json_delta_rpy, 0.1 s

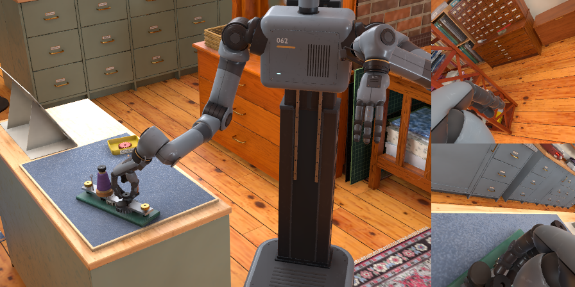R 475 -502 82, 1 2 -100, -3 -100 -2, 19, tips 15 29 123, 25 64 124, 6 65 123, -13 41 58. L 557 215 429, 0 1 -100, -100 1 0, 96, tips 17 13 122, 29 -106 123, 6 -107 125, -18 -107 121. Base. Camera 1977 251 1094, -85 -26 -45, -27 96 -3

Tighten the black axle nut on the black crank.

{"right": {"position": {"x": 0.2, "y": -0.4, "z": -0.3}, "rotation": {"roll": 0.0, "pitch": 0.0, "yaw": -12.7}, "grip": 0.05, "index": {"index_x": -0.1, "index_y": -1.7, "index_z": -0.1}}}
